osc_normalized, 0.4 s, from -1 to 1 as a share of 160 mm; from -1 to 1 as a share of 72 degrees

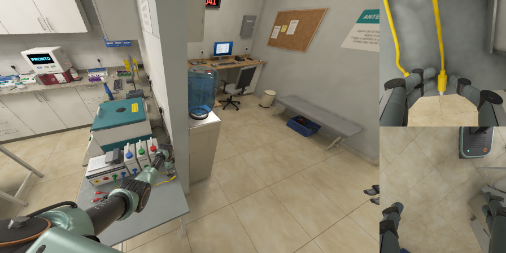R 394 -489 1301, 0 0 -100, 0 100 0, 126, tips 0 -75 146, 12 74 147, -12 74 147. L 566 279 837, 1 -2 -100, 90 44 0, 22, tips 0 20 145, 12 -19 146, -12 -20 146. Base. Head 15 40. Camera 134 20 1655, 74 20 -64, 26 -97 0

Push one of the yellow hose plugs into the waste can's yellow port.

[-0.004, 0.000, -0.003, 0.000, 0.000, 0.000, -1.00, 0.000, 0.000, 0.000, 0.000, 0.000, 0.000, 0.000, 0.000, 0.000, -0.002, 0.000, -0.011, 0.000, 0.000, 0.000, 0.82, 0.000, -0.041, -0.003, 0.000, 0.032, -0.004, 0.000, 0.041, 0.002, 0.000, 0.000, 0.000, 0.000, 0.000]
